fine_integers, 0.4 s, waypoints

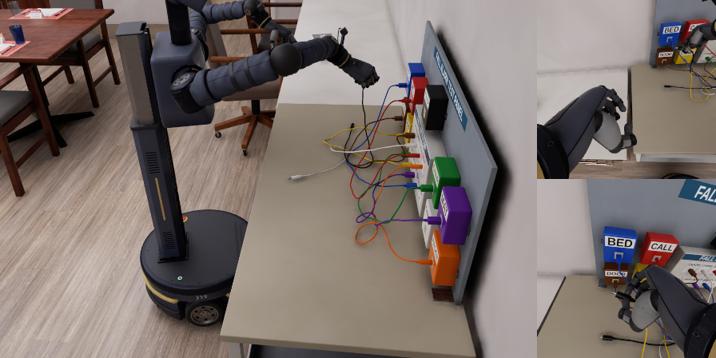R 695 -58 196, 31 34 -89, 81 -58 7, 1, tips 17 34 106, 19 56 108, 7 45 63, -10 43 56, -22 42 51. L 437 251 224, 4 -50 -87, -100 -7 0, 13, tips 17 -27 107, 17 -67 107, 6 -43 74, -10 -40 66, -21 -39 59. Base. Camera 173 -1664 941, 7 82 -57, 99 -12 -4
69544,-5831,19646,-25762,-13526,-6658,131,1744,3410,10648,1859,5594,10847,661,4487,6260,-982,4297,5600,-2205,4195,5115,43730,25098,22419,20047,-18608,5369,1332,1695,-2678,10662,1744,-6717,10741,572,-4304,7365,-964,-3988,6563,-2088,-3880,5940,0,0,0

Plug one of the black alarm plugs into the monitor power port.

67900,-13784,26065,-28695,-9817,-7392,33,1943,4713,9948,2146,4290,10051,662,4489,6252,-999,4235,5553,-2153,4126,5144,43707,25091,22434,20053,-18610,5371,1316,1681,-2673,10662,1739,-6726,10745,567,-4307,7379,-969,-3984,6561,-2133,-3814,5874,-1,0,-3
